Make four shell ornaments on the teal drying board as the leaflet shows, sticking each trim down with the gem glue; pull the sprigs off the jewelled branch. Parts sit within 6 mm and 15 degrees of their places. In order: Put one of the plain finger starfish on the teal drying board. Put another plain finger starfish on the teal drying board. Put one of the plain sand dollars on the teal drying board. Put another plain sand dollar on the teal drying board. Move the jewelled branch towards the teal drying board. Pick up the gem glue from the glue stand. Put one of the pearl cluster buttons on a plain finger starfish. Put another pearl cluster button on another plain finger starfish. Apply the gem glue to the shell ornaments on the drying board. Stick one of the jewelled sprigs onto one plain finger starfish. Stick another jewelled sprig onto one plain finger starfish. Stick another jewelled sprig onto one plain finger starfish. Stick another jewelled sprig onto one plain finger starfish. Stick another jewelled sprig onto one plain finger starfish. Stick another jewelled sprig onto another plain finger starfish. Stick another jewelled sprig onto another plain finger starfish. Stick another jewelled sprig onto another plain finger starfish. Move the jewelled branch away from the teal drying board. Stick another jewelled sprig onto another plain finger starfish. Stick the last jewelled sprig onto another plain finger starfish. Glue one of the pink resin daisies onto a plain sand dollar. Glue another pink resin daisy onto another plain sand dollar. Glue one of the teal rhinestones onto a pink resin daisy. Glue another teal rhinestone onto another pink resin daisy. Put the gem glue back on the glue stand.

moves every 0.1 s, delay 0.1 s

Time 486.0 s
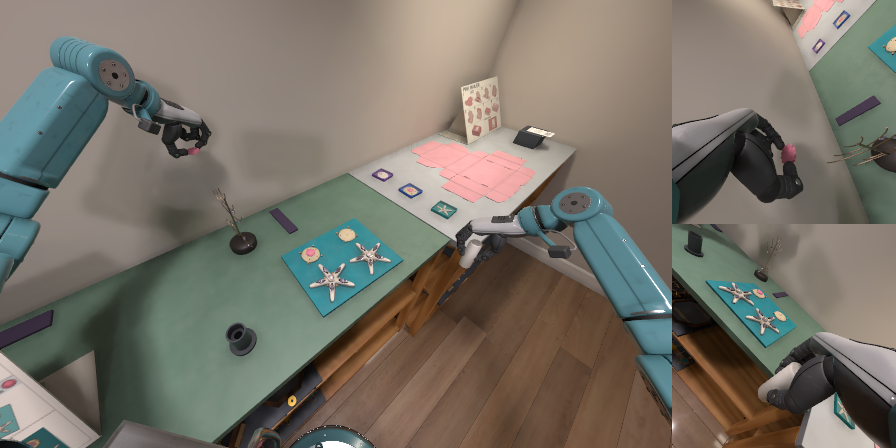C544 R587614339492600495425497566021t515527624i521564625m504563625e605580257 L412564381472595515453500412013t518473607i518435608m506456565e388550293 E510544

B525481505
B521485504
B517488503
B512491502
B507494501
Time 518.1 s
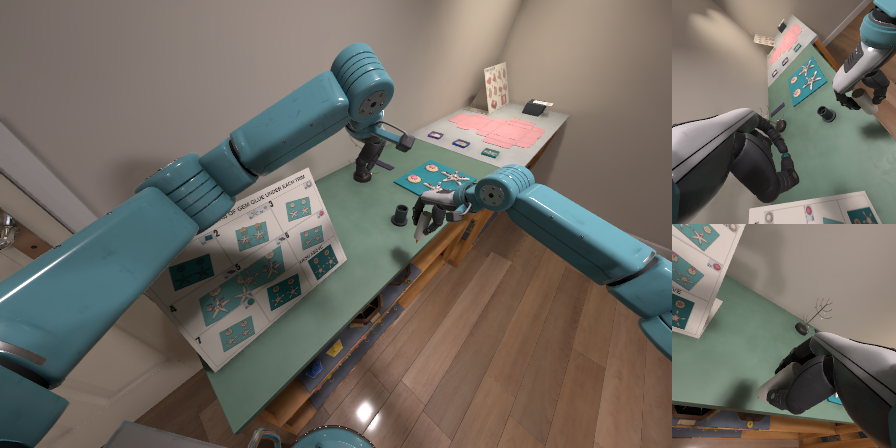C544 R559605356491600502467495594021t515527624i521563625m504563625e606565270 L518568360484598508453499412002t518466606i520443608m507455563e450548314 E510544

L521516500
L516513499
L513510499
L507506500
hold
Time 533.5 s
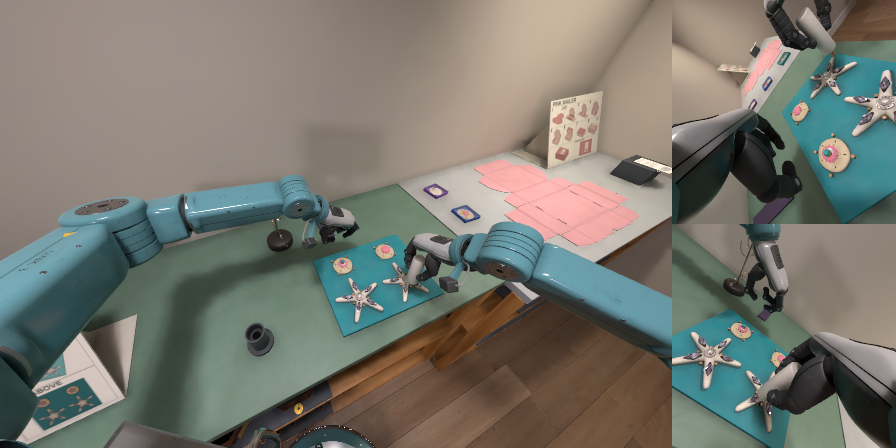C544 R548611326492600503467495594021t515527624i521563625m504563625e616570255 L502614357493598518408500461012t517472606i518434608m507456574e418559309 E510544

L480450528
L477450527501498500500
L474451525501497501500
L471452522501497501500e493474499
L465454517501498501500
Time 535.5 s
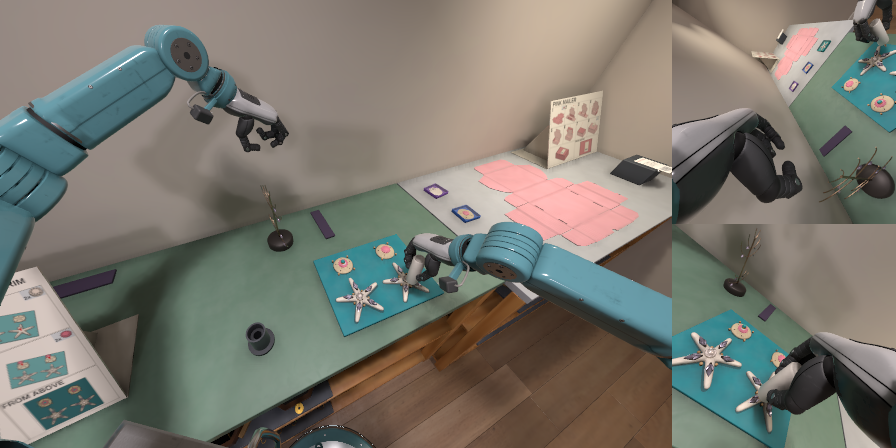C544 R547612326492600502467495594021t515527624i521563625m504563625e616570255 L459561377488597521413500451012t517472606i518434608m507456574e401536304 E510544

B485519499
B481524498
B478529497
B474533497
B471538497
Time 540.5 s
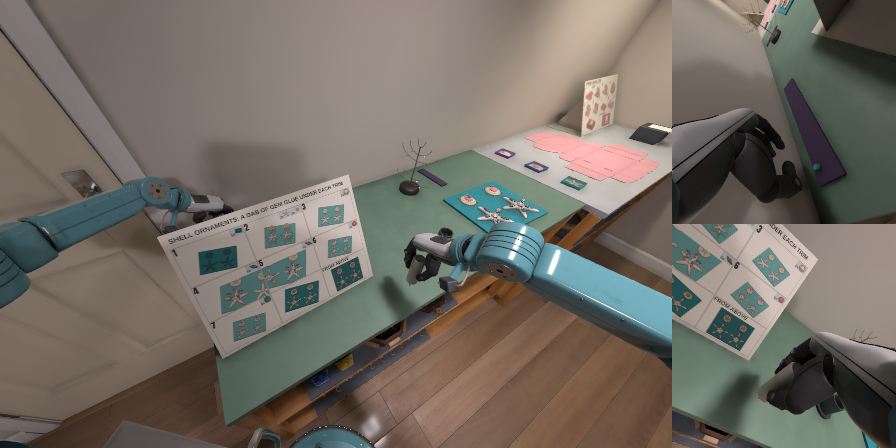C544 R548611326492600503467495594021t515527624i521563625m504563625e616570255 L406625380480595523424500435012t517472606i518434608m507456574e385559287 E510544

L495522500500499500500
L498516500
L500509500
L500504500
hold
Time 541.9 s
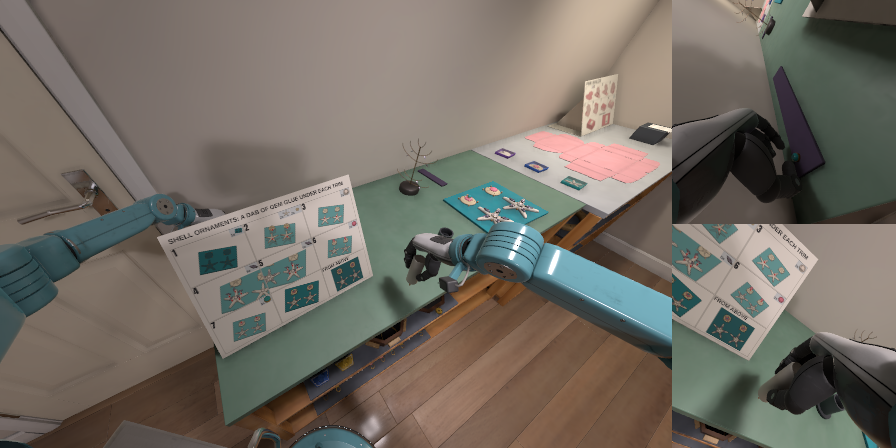C544 R548611326492600503467495594021t515527624i521563625m504563625e616570255 L404636380480595523425500434012t517472606i518434608m507456574e388565288 E510544

L501506500
L500506500e502500502
L500506500e502499502
L500505501e503500501
L501505501e504504501
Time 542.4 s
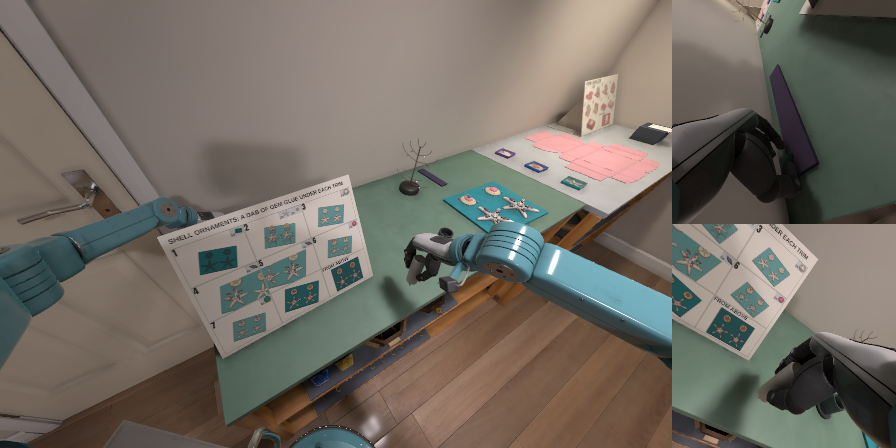C544 R548611326492600503467495594021t515527624i521563625m504563625e616570255 L404639380480595523425500434012t517472606i518434608m507456574e389566289 E510544

L500505500e502503500
L500506500e502503500
L500506500e503503500
L500506499i500499500
L500499499
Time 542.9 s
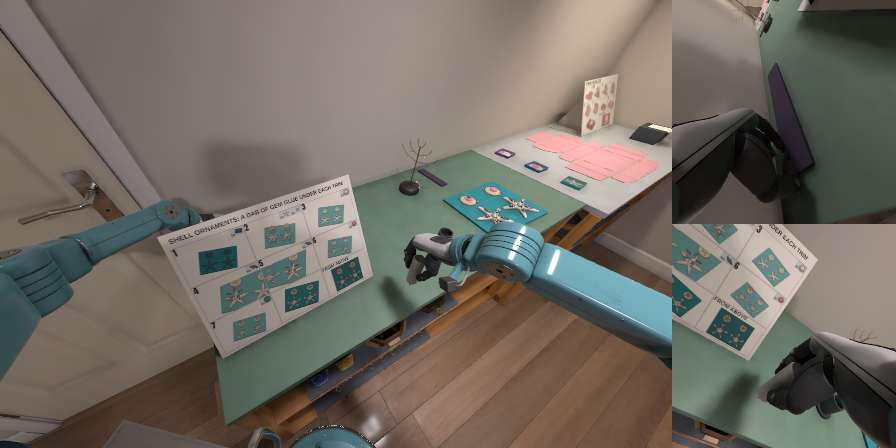C544 R548611326492600503467495594021t515527624i521563625m504563625e616570256 L404641381480595524425501434012t517472606i518435607m507456574e391567290 E510544

hold
hold
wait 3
Lt500495500i500505500
hold
Li500505500
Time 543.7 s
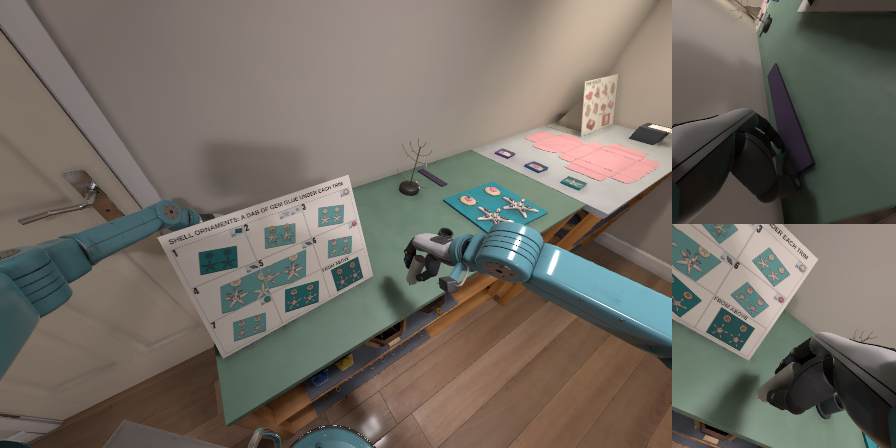C544 R548612326492600503467495594021t515527624i521563625m504563625e616570255 L404641380480595523425500434009t517470606i518436608m507456574e391567290 E510544

Li500505500
Li500505500
Lt500499500i500505500
Lt500497500i500505500
L500501500i500505500
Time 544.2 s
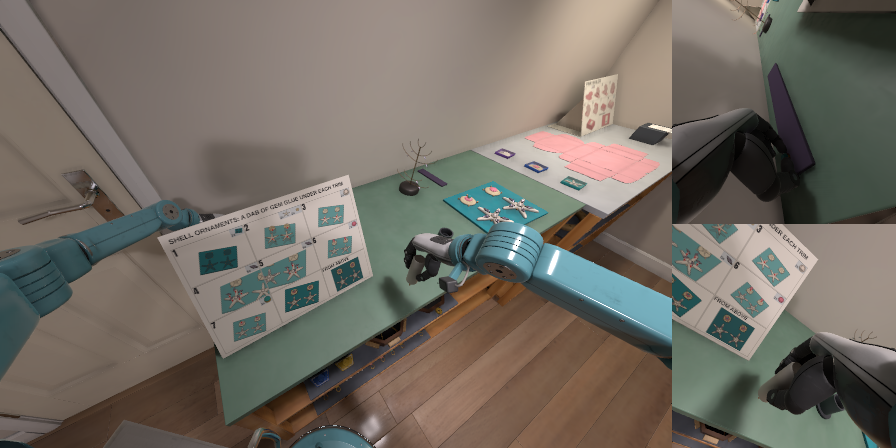C544 R548612326492600503467495594021t515527624i521563625m504563625e616570255 L404641380480595523425500434002t517467606i518443608m507456574e391567290 E510544

Lt501500500i500501499
Lt501498498i501503497m500500499
Lt501495497i501504496m500500497
Li501505497
Li501506497m500500497
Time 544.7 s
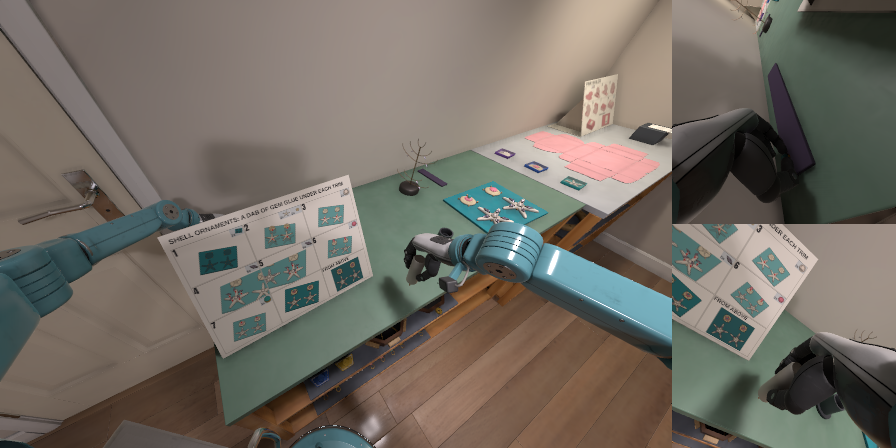C544 R548612326492600503467495594021t515527624i521563625m504563625e616570255 L404641380480595523425500434002t518466606i519443608m507456572e391567290 E510544

Lm500500497
L500502500m500500497
hold
L500501500m500500497
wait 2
L500497500m500500497
L500493500
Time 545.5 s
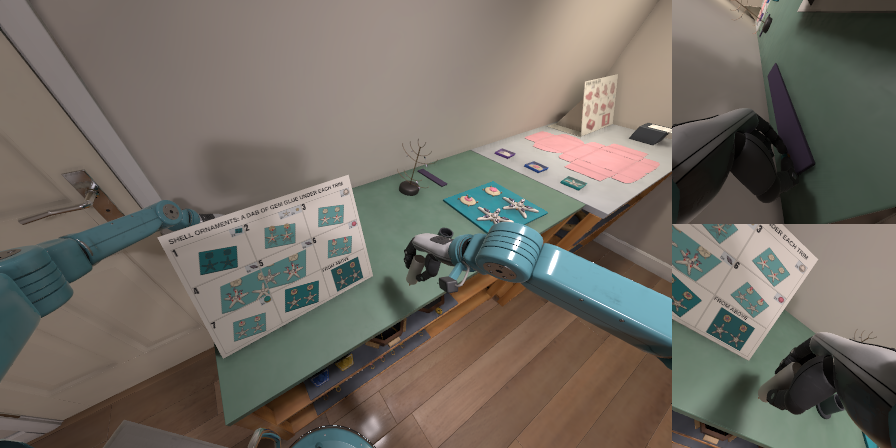C544 R548612326492600503467495594021t515527624i521563625m504563625e616570255 L404641380480595523425500434002t518466606i518443608m507456566e391567290 E510544

L500490500
L501489500m500499498
L502484500
L505478501
L508472501
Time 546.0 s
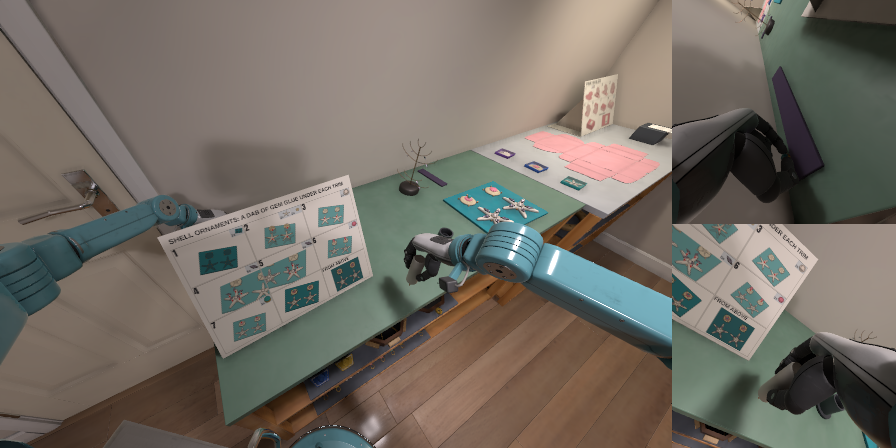C544 R548612326492600503467495594021t515527624i521563625m504563625e616570255 L405635380480595523425500434002t518466606i518443608m507455563e388564289 E510544

L511468501
L513465501500500500500
L514464501
L516465501
L516465501
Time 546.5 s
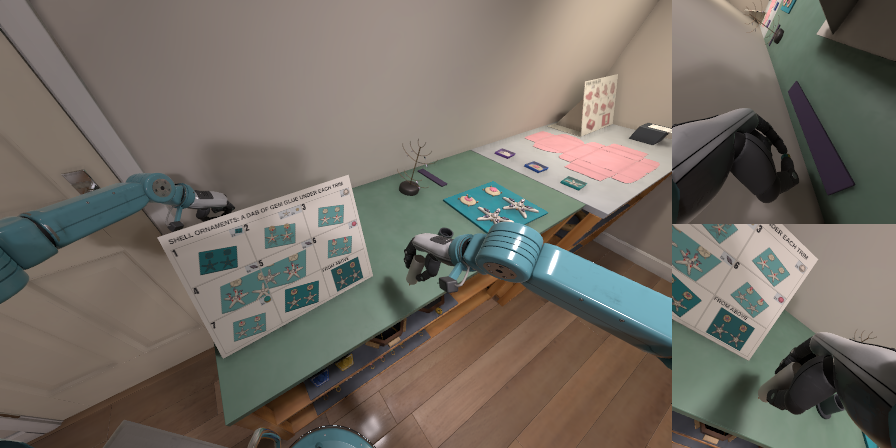C544 R548612326492600503467495594021t515527624i521563625m504563625e616570255 L411618381480595523425500434002t518466606i518443608m507455562e384557288 E510544

L517465501e499485503
L518465502
R500500500 L518466502
L519466501
L520466501
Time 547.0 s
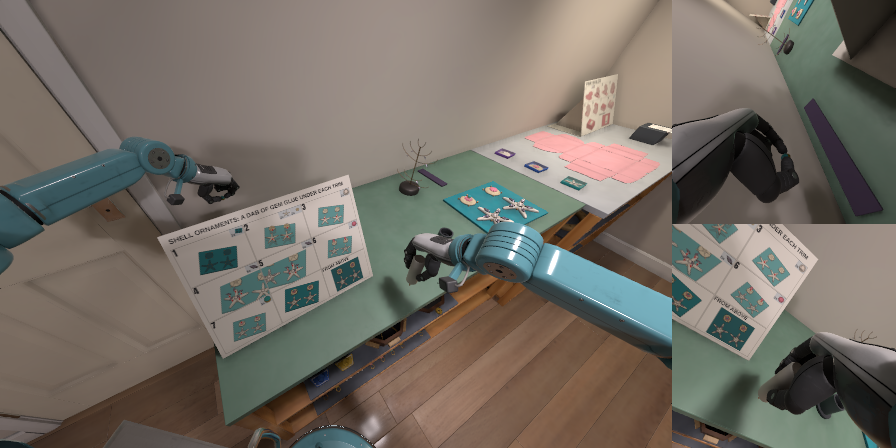C544 R548612326492600503467495594021t515527624i521563625m504563625e616570255 L420599381480595523425500434002t518466606i518443608m507455562e384550290 E510544

L521467502
L522469503
L524470502
L525471502
L527472502
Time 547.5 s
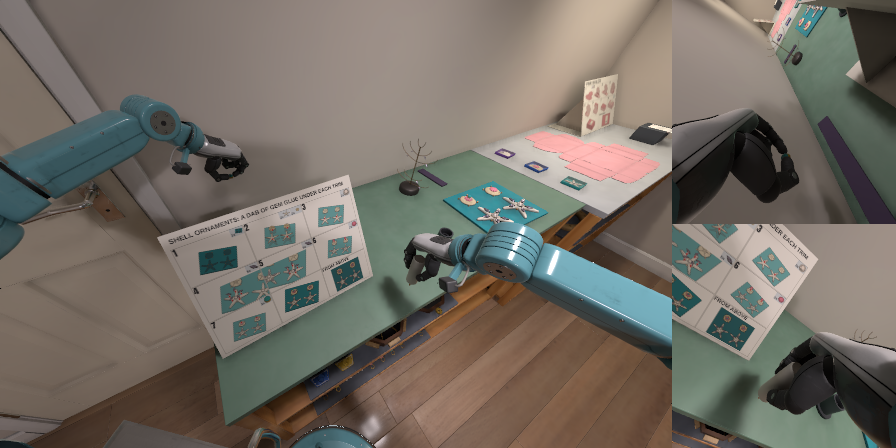C544 R548612326492600503467495594021t515527624i521563625m504563625e616570255 L431582382480595523425500434002t518466606i518443608m507455562e388545294 E510544

L528475503e514486512
L527478503e515488512
L524481502
L521485501
L516488502
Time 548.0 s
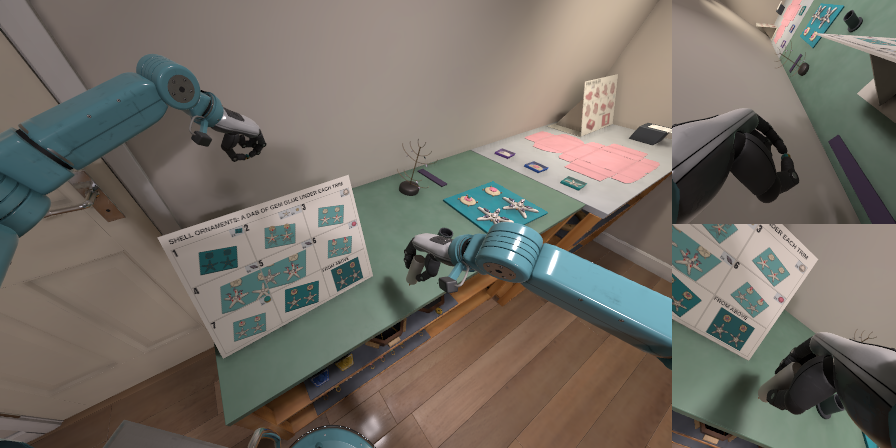C544 R548612326492600503467495594021t515527624i521563625m504563625e616570255 L447568383480595523425500434002t518466606i518443608m507455562e398539302 E510544

L513491502
L507496500
L502499500
hold
L500500500
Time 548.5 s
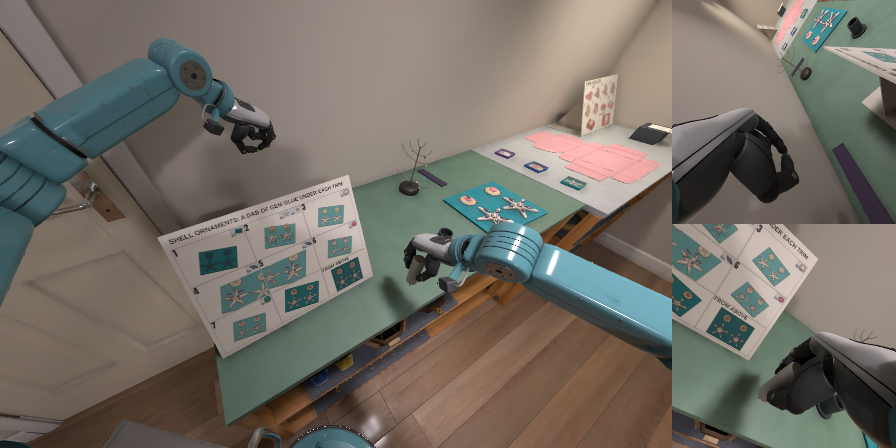C544 R547612326492600503467495594021t515527624i521563625m504563625e616570255 L451565384479595523425500434002t518466606i518443608m507455562e400538304 E510544

hold
B502497500
B506493500
B510487501
B513482501
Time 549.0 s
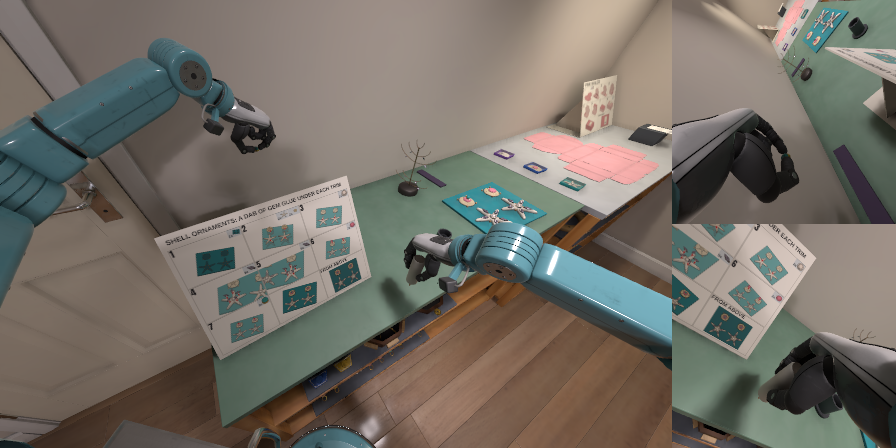C544 R548612326492600503467495594021t515527624i521563625m504563625e616571255 L451565384480595523425500434002t518466606i518443608m507455562e400538304 E510544

B517477502
B521473502
B524468502
B527464502
B530461502
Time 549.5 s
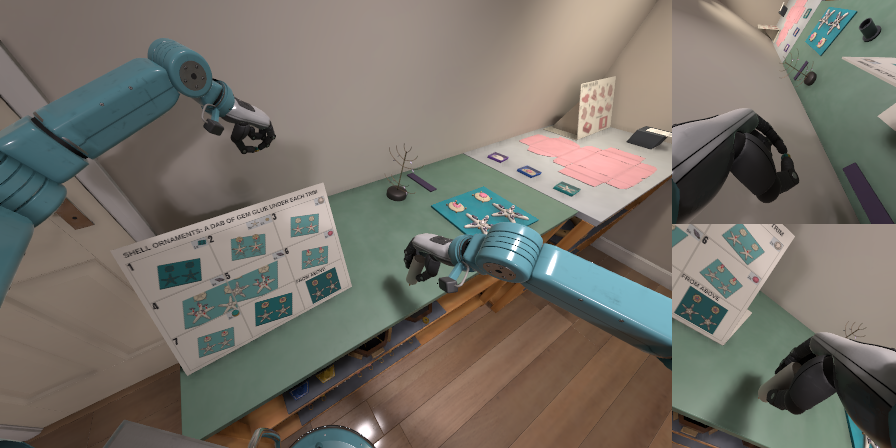C544 R548612326492600503467495594021t515527624i521563625m504563625e616570255 L451565384480595523425500434002t518466606i518443608m507455562e400538304 E510544

Lt500495497i501505498 B533457503
B535454503
B537451503
B539449503
B540447504
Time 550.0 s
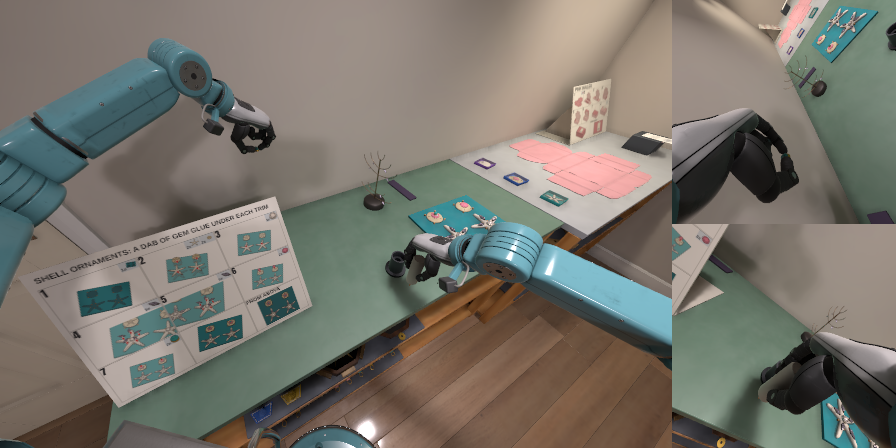C544 R548612326492600503467495594021t515527624i521563625m504563625e616571256 L451565384480595523425500434002t517466606i519443608m507455562e400538304 E510544

B541446504
B542445503
B543444503
B543444504
B542444504
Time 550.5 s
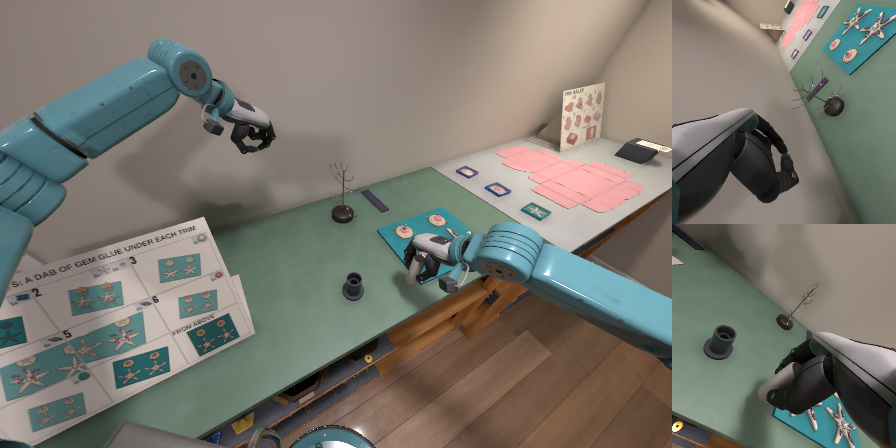C544 R548612326492600503467495594021t515527624i521563625m504563625e612570253 L451565384480595523425500434002t517466606i519443608m507455562e397538302 E510544

B541446503
B540447503
B538449503
B537451503
B535454503
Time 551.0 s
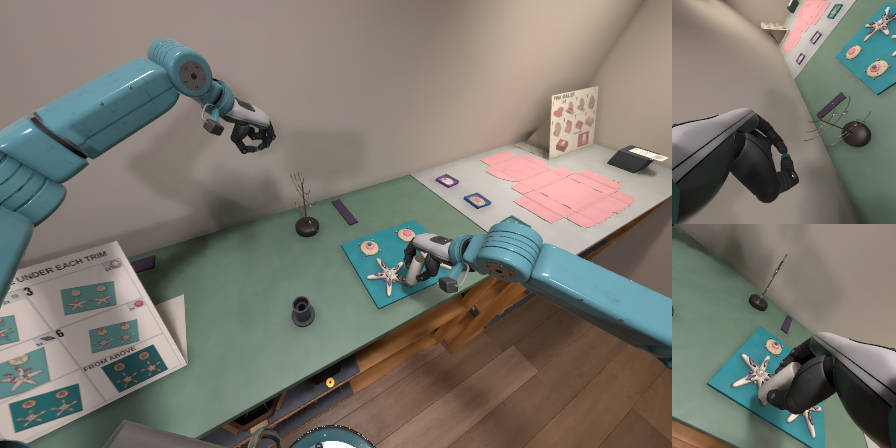C544 R547612326492600503467495594021t515527624i521563625m504563625e616570255 L451565384479595523425500434002t517466606i519443608m507455562e400538304 E510544

B532458503
B530461503
B527465502
B523469502
B520473502
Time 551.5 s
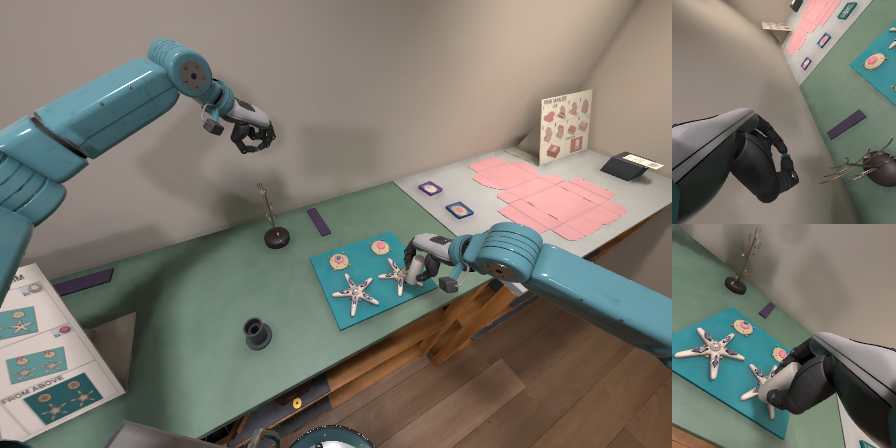C544 R547612326492600502467495594021t515527624i521563625m504563625e616570255 L451565384479595523425500434002t517466606i519443608m507455562e400538303 E510544

B517478502
B513483501
B509488500
B505493500
hold
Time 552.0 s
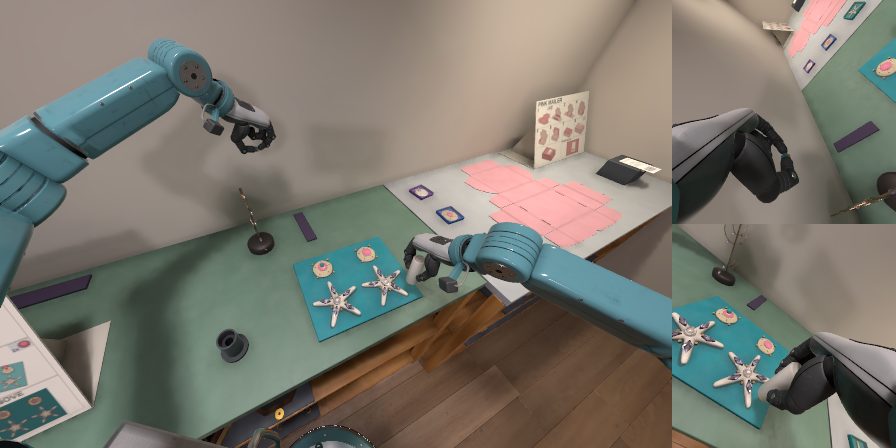C544 R547612326492600502467495594021t515527624i521563625m504563625e615570255 L451565384479595523425500434002t517466606i519443608m507455562e399538303 E510544

hold
hold
hold
hold
hold
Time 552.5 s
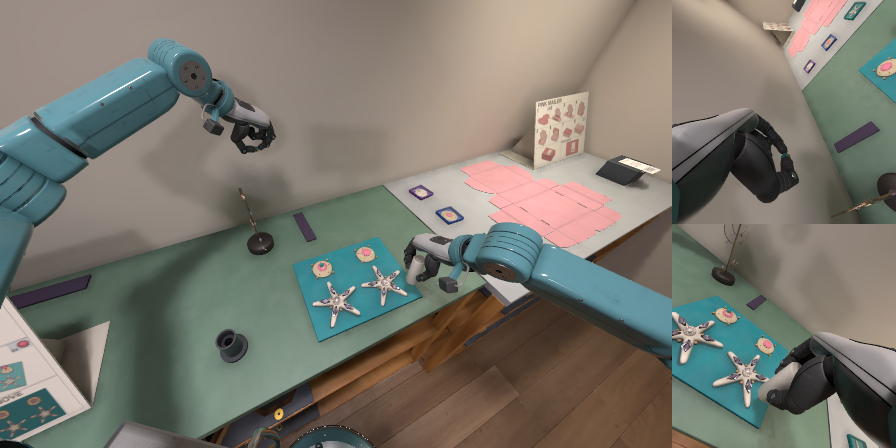C544 R548612326492600503467495594021t515527624i521563625m504563625e616570255 L451565384480595523425500434002t517466606i519443608m507455562e400538304 E510544

hold
R495499507
R490499514 Li501506496
R484499523
R479498530
R473496537
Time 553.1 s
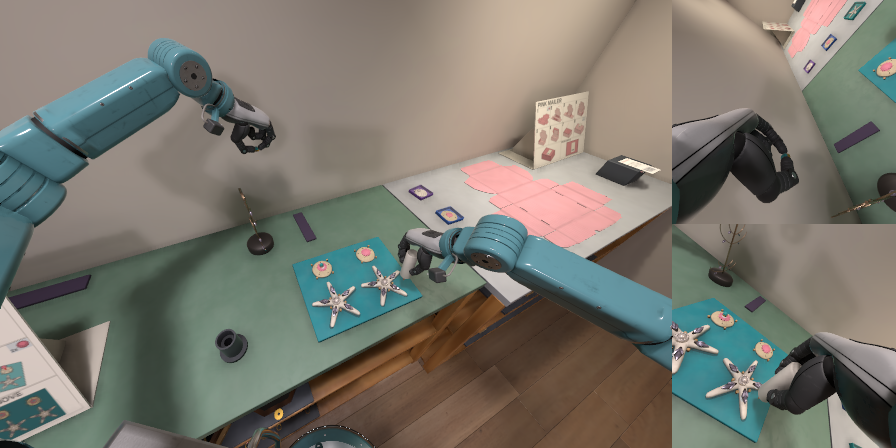C544 R542611334492600502467495594021t515527624i521563625m504563625e609572264 L451565384479595523425500434002t517466606i518443608m507455562e400538304 E510544

R470496541
R471497541
R473499538
R477503532
R483508524
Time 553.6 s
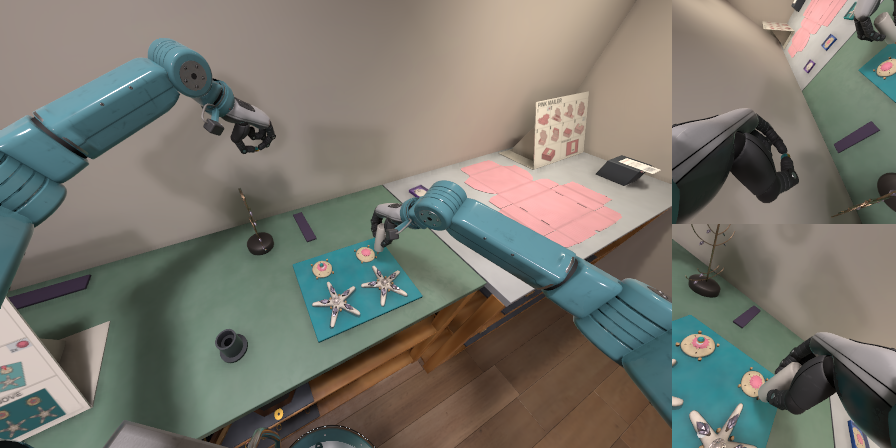C544 R529610353492600502467496594021t515527624i521563625m504563625e592570277 L451565384479595523425500434002t517466606i518443608m507455562e400538303 E510544

R490511514
R497512505
R499509501
R500505501
hold
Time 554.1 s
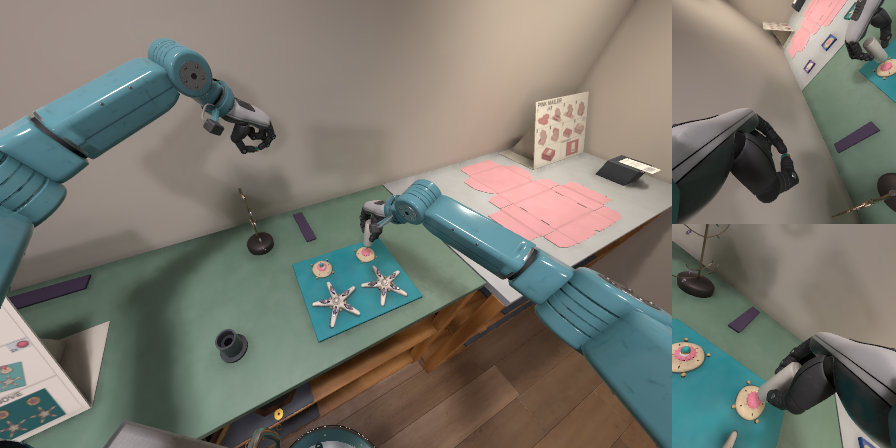C544 R524615360492600502467495594021t515527624i521563625m504563625e584571281 L451565384479595523425500434002t517466606i518443608m507455562e400538304 E510544

hold
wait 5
R500500499
hold
hold
hold
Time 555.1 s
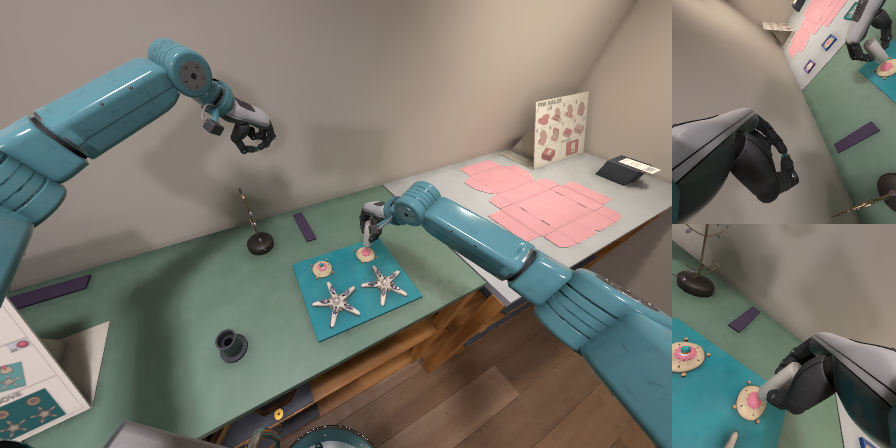C544 R524616360492600503467495594021t515527624i521563625m504563625e584572281 L451565384480595523425500434002t517466606i518443608m507455562e400538304 E510544

R499501500500500501500
R499503500
R500504499
R500505499
R500505500
R499505500
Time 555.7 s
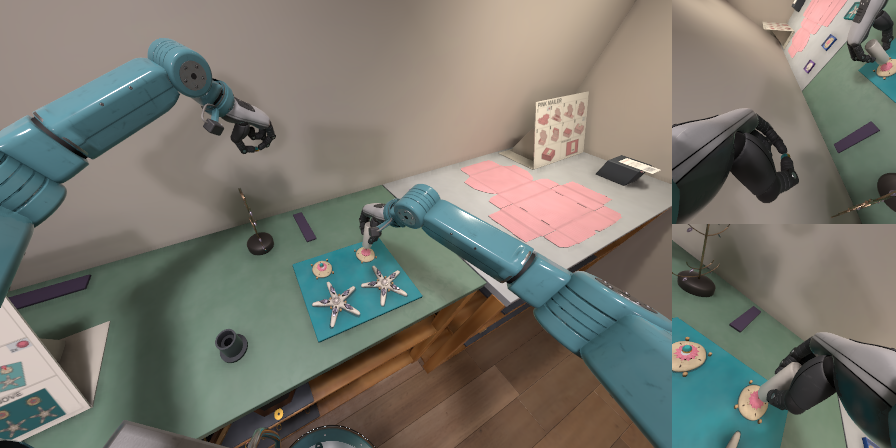C544 R524618359491600502467495594021t515527624i521563625m504563625e584573280 L451565384480595523425500434002t517466606i518443608m507455562e400538304 E510544

R499504500
R500504500e501499500
R500505500e501499500
R501506500
R500500500
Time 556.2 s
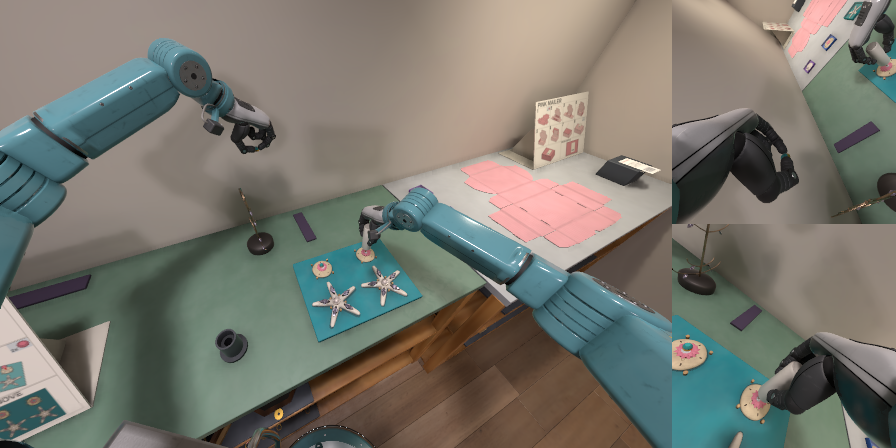C544 R524619360491600503467494594021t515527624i521564625m504563625e584573280 L451565384480595523425500434002t517466606i518443608m507455562e400538304 E510544

hold
R500500500
hold
hold
hold
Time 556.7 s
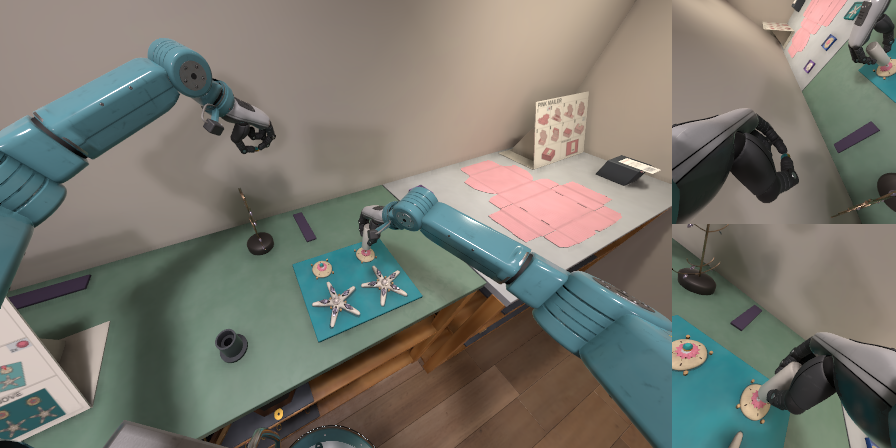C544 R524619359491600503467495594021t515527624i521564625m504563625e584573280 L451565384480595523425500434002t517466606i518443608m507455562e400538304 E510544

R501493499 L505504498
R503486499 L511509497
R512483498 L517515495
R524485496 L522519493
R536490494 L526522492
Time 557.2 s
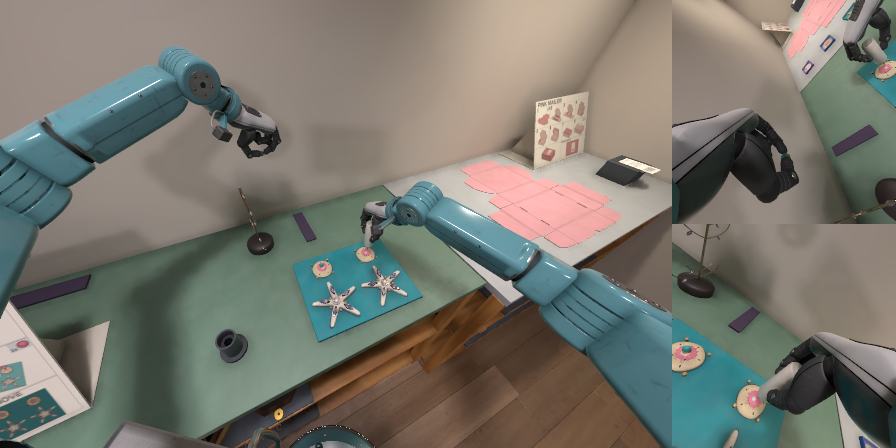C544 R526615359491600503467495594021t515527624i521564625m504563625e587571280 L455569383479595523425500434002t517466606i518443608m507455562e401539304 E510544

R544495492 L528524491
R548498491 L529524491
R548499492 L530524491
R544500492 L529525491
R540500493 L528526491
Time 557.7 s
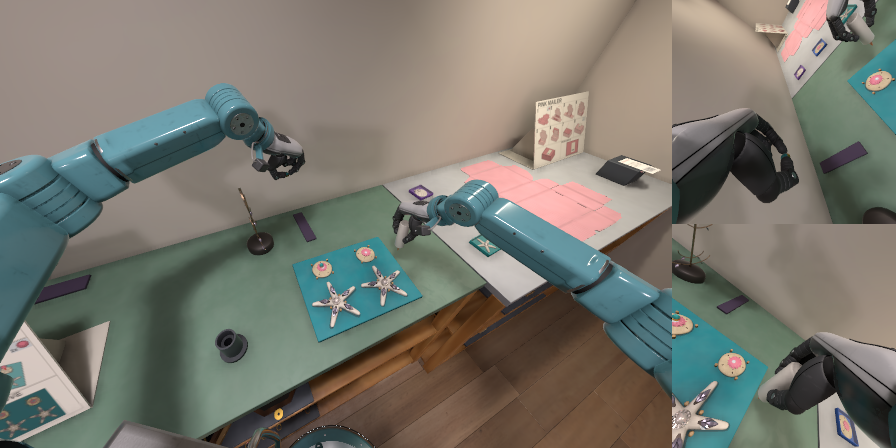C544 R551612354491600503468494594021t515527624i521563625m504563625e605569269 L472583377479595523425500434002t517466606i518443608m507455562e407546307 E510544

R533500494 L529524491e515508506
R528500495 L529524491
R522501496 L529524491
R516501498 L528526490
R508500499 L528525491
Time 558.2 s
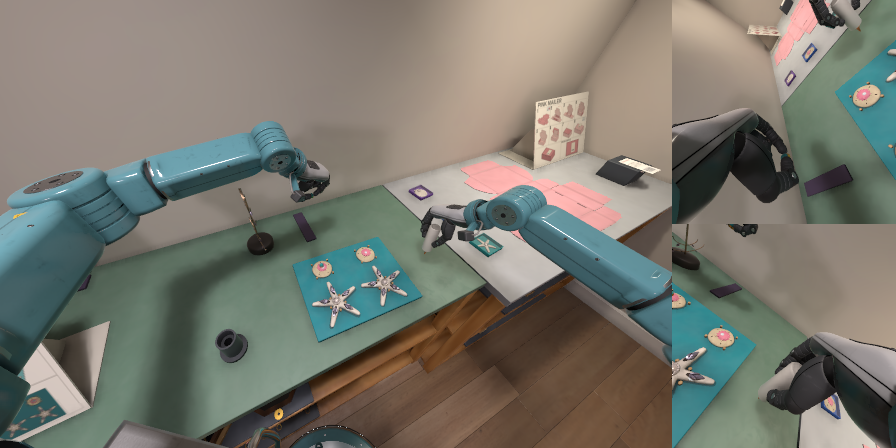C544 R566612351491600503467494594021t515527624i521563625m504563625e611568263 L486595373479595523425500434002t517466606i518443608m507455562e414551310 E510544

L529525491
L529524491
L529524491
L529524491e524511502
L529524491e524510501
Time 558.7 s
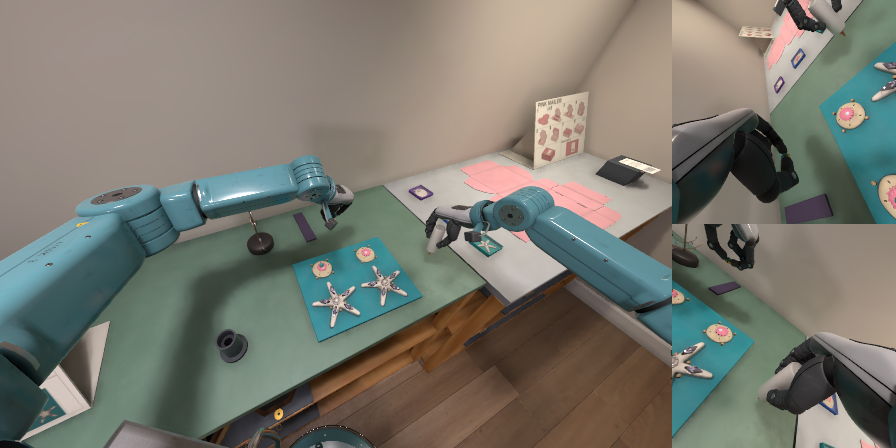C544 R568612351491600503467495594021t515527624i521563625m504563625e612568262 L503609367480595523425500434002t517466606i518443608m507455562e429559312 E510544

L529525491
L528525491
L526524491
L524524492
L519523494
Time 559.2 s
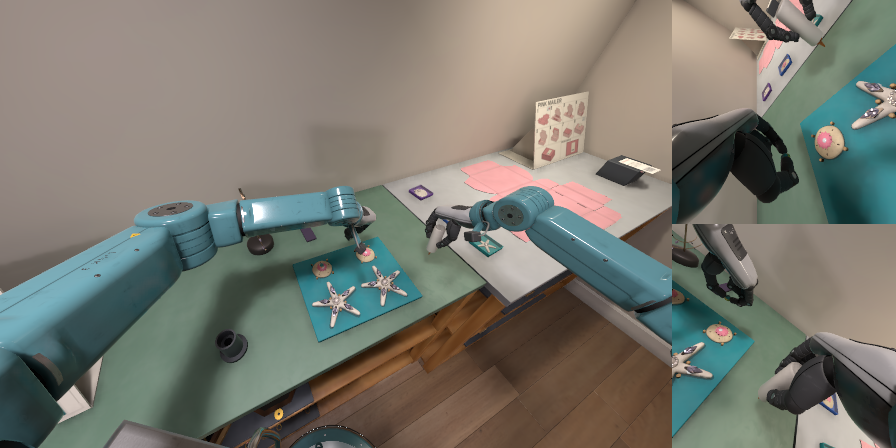C544 R568612351491600503467495594021t515527624i521563625m504563625e612568262 L517621363479595523425500434002t517466606i518443608m507455562e440565311 E510544

L513522496
L507518498
L502513499
L500508500
L500504500
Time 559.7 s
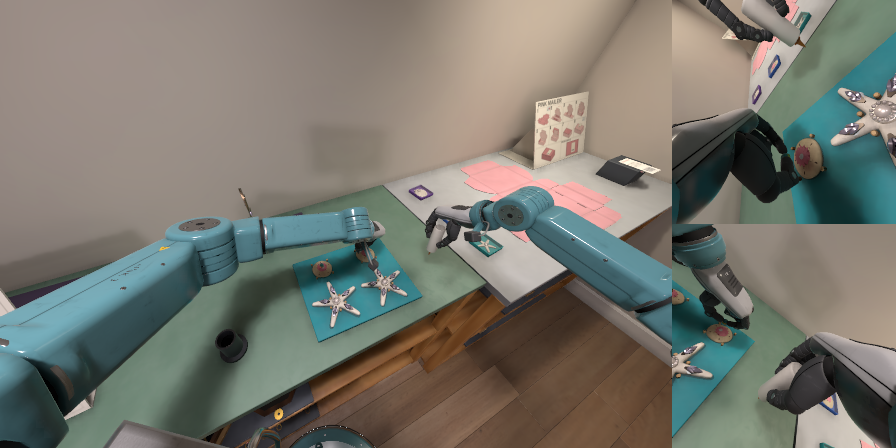C544 R568612351491600503467495594021t515527624i521563625m504563625e612568262 L523632361479595523425500434002t517466606i518443608m507455562e448571308 E510544

L500501500
hold
Lt499496498
hold
hold
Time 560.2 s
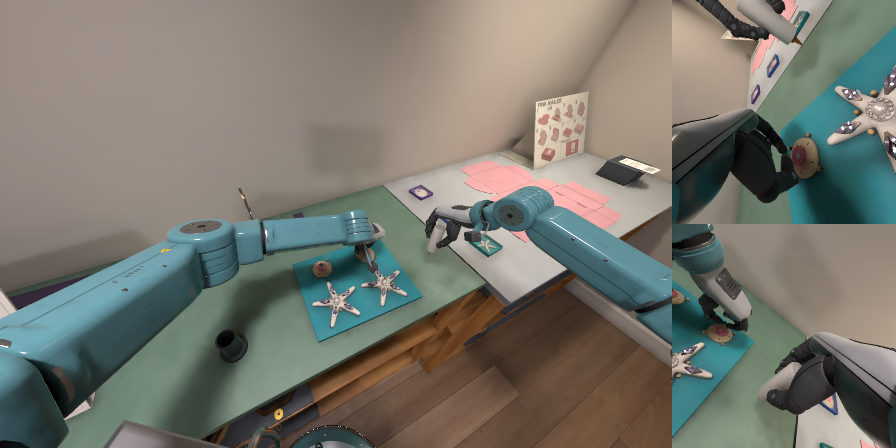C544 R568612351491600503467495594021t515527624i521563625m504563625e612568262 L523633361480595523425500434002t517466606i518443608m507455562e448571308 E510544

L501501500
L502502499
L502504497
L502504498
L501505499
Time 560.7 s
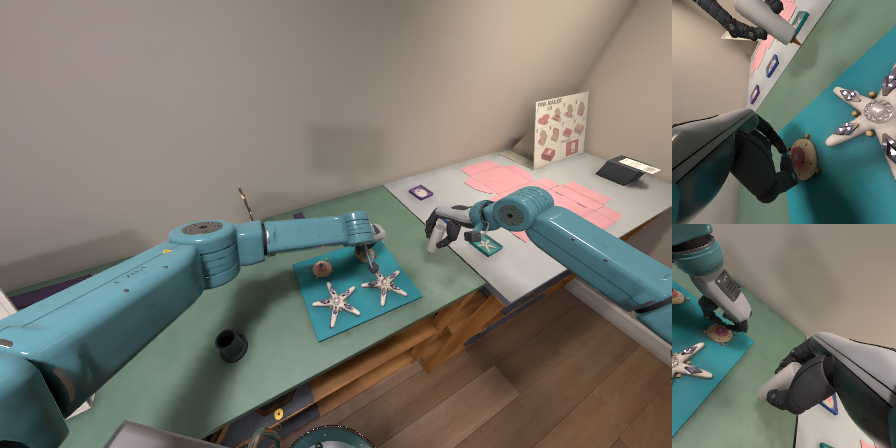C544 R568612351491600503467495594021t515527624i521563625m504563625e612568262 L523634360480595523425500434002t517466606i518443608m507455562e448572308 E510544

L501505499
L500504499
L500502500
hold
hold
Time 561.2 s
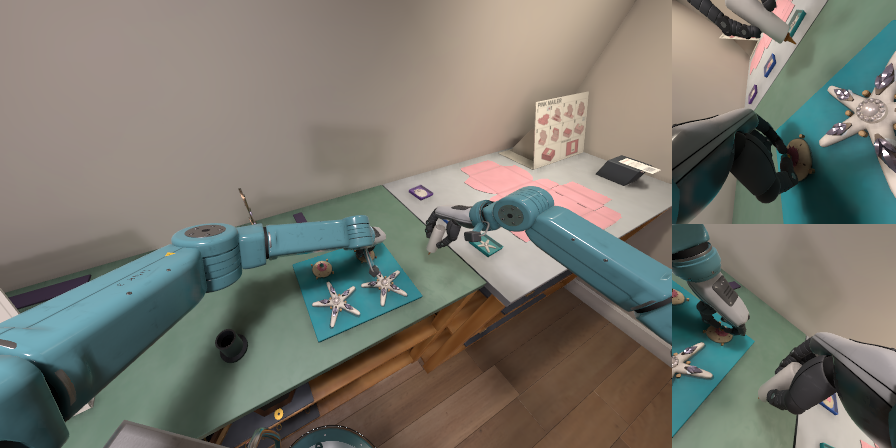C544 R568612351491600503467495594021t515527624i521563625m504563625e612568262 L524636360480595523425500434002t517466606i518443608m507455562e449573307 E510544

Lt500497498i501505498
Lt500499499i500502499
Lt500501500i500499500
Lt500502500
Lt500503501i500498500
Lt500506501i499493500m500501504
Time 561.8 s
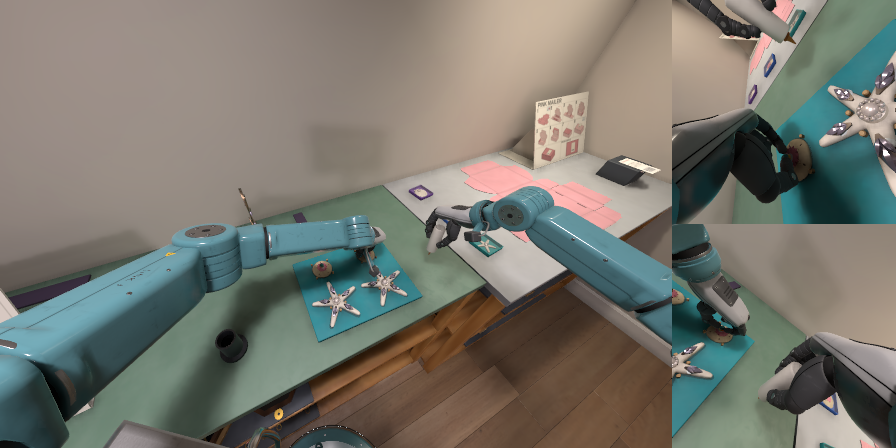C544 R568612351491600503467495594021t515527624i521563625m504563625e612568262 L524636360480595523425500434003t517467606i518442608m507455562e449573307 E510544

Lt500504501i499493500m500502507
Lt501502500m500502508
Lm499500506
Lt501500499m499499505
hold
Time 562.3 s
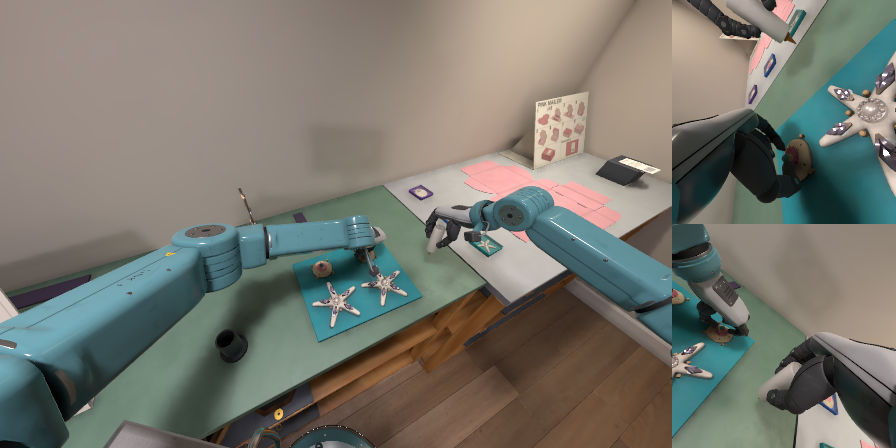C544 R568612351491600503467495594021t515527624i521563625m504563625e612568262 L524636360480595523425500434011t517472607i517435608m507457571e449573307 E510544

hold
R493499497e501497500 L500492500m500500501
R484498493500499500500 L499482499499500500500
R474497488500497500500 L494471496498499499500e486485508
R466497484500497500500 L488464492497498498500e477482509
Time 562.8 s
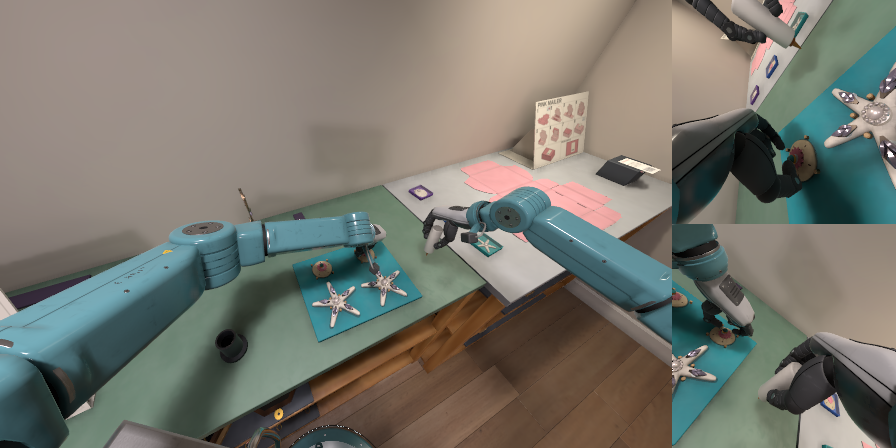C544 R563611349491600503466494594021t515527624i521563625m504563625e612568263 L523631359480595523425500434011t518472606i517435608m506457574e446569309 E510544

R459496480500497500500 L482456488496498496500e469481508
R453495478500496500500 L477450485496498495500e465480506
R450495476500495500500 L474447483495497496500e464478504
R450496477500495500500 L473446482494497496500e466477502
R453496478500496500500 L473446481494497495500e466477499
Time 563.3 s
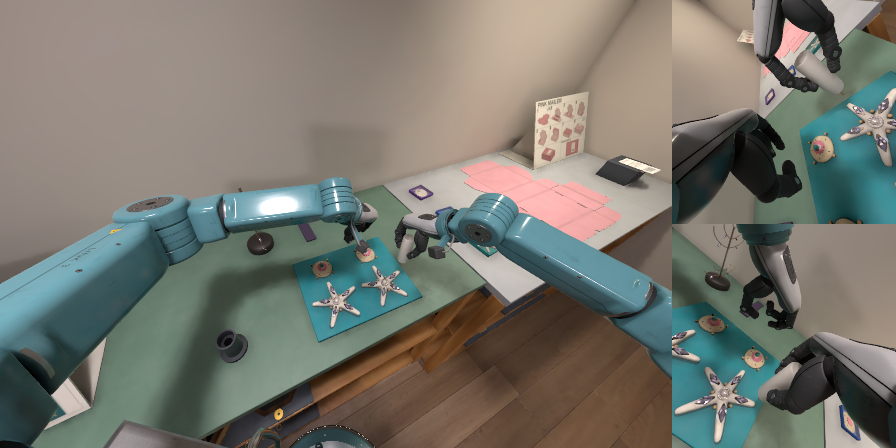C544 R539609338491600502460494591021t515527624i521563625m504563625e606571266 L512605352486598515428501431011t518472606i517435608m506457574e428558312 E510544

R458496480500497500500 L472446481494497495500
R464496483500497500500 L473447481494497496500
R470498486499497500500 L474448482495497496500
R477498489 L476452484495497496500
R484498492500498501500 L478457485495497496500
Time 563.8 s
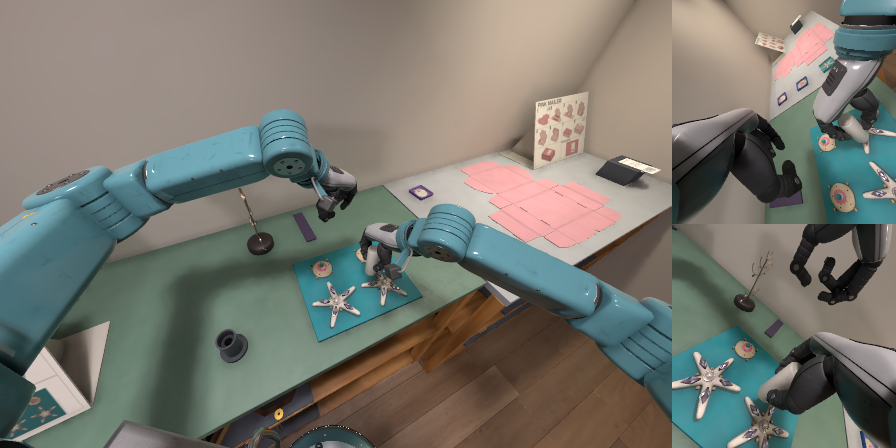C544 R521607329491600502455494589021t515527624i521563625m504563625e599574271 L500580343494600507431501427011t518472606i517435608m506457574e415549310 E510544

R491499496 L481463487496498497500
L485469489497499498500e487483495
R500500500 L489477492497499499500
L492484494498499499500
L496492497
